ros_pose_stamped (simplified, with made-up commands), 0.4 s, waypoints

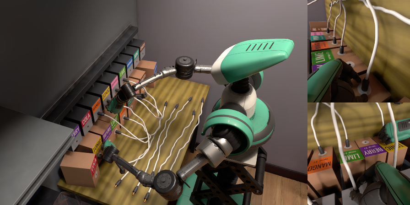R 638 58 267, 74 -55 -38, -2 55 -83, 0, tips 20 35 123, 18 56 123, 7 43 65, -9 41 58, -22 41 53. L 618 255 70, 72 7 -69, 10 97 20, 16, tips 15 -25 124, 15 -69 125, 6 -43 74, -10 -40 66, -21 -39 60. Base. Camera 43 982 1264, 27 -68 -68, -93 -37 0
right_pose: {position: {x: 0.6378, y: 0.0584, z: 0.2673}, orientation: {x: -0.202, y: 0.807, z: -0.427, w: 0.355}}
right_gripper: {position: 0.0000}
right_thumb: {thumb_x: 0.0204, thumb_y: 0.0355, thumb_z: 0.1235}
right_index: {index_x: 0.0183, index_y: 0.0559, index_z: 0.1234}
right_middle: {middle_x: 0.0065, middle_y: 0.0434, middle_z: 0.0653}
right_ring: {ring_x: -0.0095, ring_y: 0.0409, ring_z: 0.0582}
right_little: {little_x: -0.0218, little_y: 0.0412, little_z: 0.0526}
left_pose: {position: {x: 0.6184, y: 0.2547, z: 0.0703}, orientation: {x: 0.087, y: 0.915, z: 0.074, w: 0.387}}
left_gripper: {position: 0.0156}
left_thumb: {thumb_x: 0.0152, thumb_y: -0.0254, thumb_z: 0.1244}
left_index: {index_x: 0.0152, index_y: -0.0688, index_z: 0.1254}
left_middle: {middle_x: 0.0063, middle_y: -0.0432, middle_z: 0.0742}
left_ring: {ring_x: -0.0096, ring_y: -0.0400, ring_z: 0.0659}
left_little: {little_x: -0.0214, little_y: -0.0387, little_z: 0.0597}
base: {forward: 0.0000, left: 0.0000, turn_left: 0.000}

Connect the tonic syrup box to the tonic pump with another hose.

right_pose: {position: {x: 0.6379, y: 0.0638, z: 0.2710}, orientation: {x: -0.200, y: 0.804, z: -0.431, w: 0.358}}
right_gripper: {position: 0.0201}
right_thumb: {thumb_x: 0.0129, thumb_y: 0.0225, thumb_z: 0.1245}
right_index: {index_x: 0.0143, index_y: 0.0709, index_z: 0.1254}
right_middle: {middle_x: 0.0066, middle_y: 0.0438, middle_z: 0.0744}
right_ring: {ring_x: -0.0095, ring_y: 0.0403, ring_z: 0.0647}
right_little: {little_x: -0.0214, little_y: 0.0393, little_z: 0.0575}
left_pose: {position: {x: 0.6200, y: 0.2545, z: 0.0689}, orientation: {x: 0.087, y: 0.915, z: 0.074, w: 0.386}}
left_thumb: {thumb_x: 0.0144, thumb_y: -0.0253, thumb_z: 0.1242}
left_index: {index_x: 0.0151, index_y: -0.0691, index_z: 0.1256}
left_middle: {middle_x: 0.0062, middle_y: -0.0433, middle_z: 0.0744}
left_ring: {ring_x: -0.0097, ring_y: -0.0402, ring_z: 0.0653}
left_little: {little_x: -0.0209, little_y: -0.0387, little_z: 0.0589}
base: {forward: 0.0005, left: 0.0000, turn_left: 0.000}
